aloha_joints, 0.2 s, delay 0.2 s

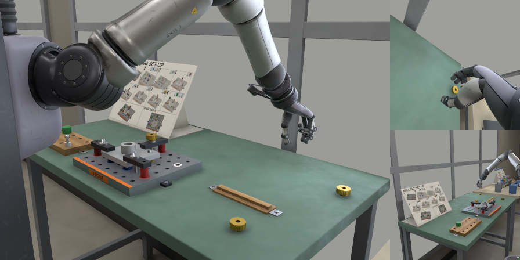R joints 157 44 -25 97 88 25 -95, 444 -522 131, 0 0 -100, 58 -82 0, 41, tips 13 13 104, 20 66 105, 5 66 105, -9 34 56. Torso joints 756. Base. Camera -497 -508 421, 93 25 -28, 26 -96 0
[2.738, 0.769, -0.442, 1.685, 1.539, 0.440, -1.664, 0.51, 0.013, 0.013, 0.104, 0.020, 0.066, 0.105, 0.005, 0.066, 0.105, -0.009, 0.034, 0.056, 0.756, 0.000, 0.000, 0.000]

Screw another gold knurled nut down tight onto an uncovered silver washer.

[2.555, 1.079, -0.293, 1.236, 1.729, 0.475, -2.095, 0.51, 0.012, 0.013, 0.104, 0.020, 0.066, 0.105, 0.005, 0.066, 0.105, -0.008, 0.034, 0.055, 0.756, 0.000, 0.000, 0.000]
